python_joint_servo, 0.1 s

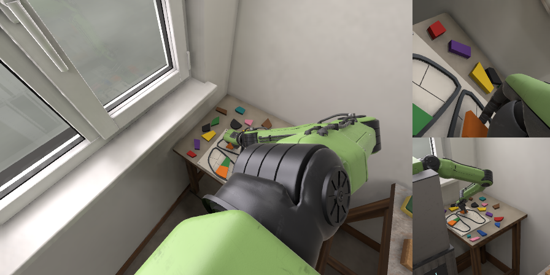R joints -45 62 104 -30 51, 293 -474 48, -1 -28 -96, 100 0 -1, 16, tips 15 25 124, 15 69 125, 7 44 69, -10 41 61. Torso joints 817. Base. Head -49 56. Camera 98 -54 760, 37 -43 -82, -75 -66 0
arm.servo_j([-0.790, 1.085, 1.823, -0.515, 0.898])
arm.gripper.move(0.016)
arm.move_thumb(0.015, 0.025, 0.124)
arm.move_index(0.015, 0.069, 0.125)
arm.move_middle(0.007, 0.044, 0.069)
arm.move_ring(-0.010, 0.041, 0.061)
torso.move(0.817)
base.move(0.000, 0.000, 0.000)
head.move(-0.851, 0.969)

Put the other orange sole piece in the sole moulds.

arm.servo_j([-0.795, 1.095, 1.826, -0.515, 0.909])
arm.gripper.move(0.001)
arm.move_thumb(0.015, 0.029, 0.124)
arm.move_index(0.015, 0.065, 0.124)
arm.move_middle(0.006, 0.044, 0.069)
torso.move(0.811)
